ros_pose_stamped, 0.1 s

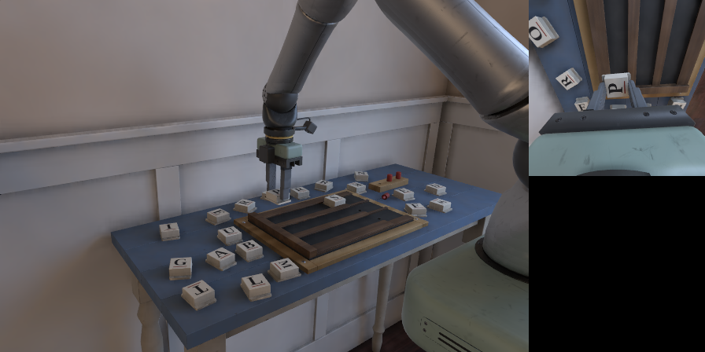R 536 116 890, 0 0 -100, -100 -4 0, 39. Base. Camera -154 639 1212, 78 -55 -31, -57 -82 1
pose: {position: {x: 0.5362, y: 0.1160, z: 0.8901}, orientation: {x: -0.721, y: 0.693, z: 0.000, w: 0.000}}
gripper: {position: 0.0388}
base: {forward: 0.0000, left: 0.0000, turn_left: 0.000}

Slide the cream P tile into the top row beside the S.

pose: {position: {x: 0.5352, y: 0.0526, z: 0.8896}, orientation: {x: -0.718, y: 0.696, z: 0.000, w: 0.000}}
gripper: {position: 0.0298}
base: {forward: -0.0001, left: 0.0002, turn_left: 0.000}
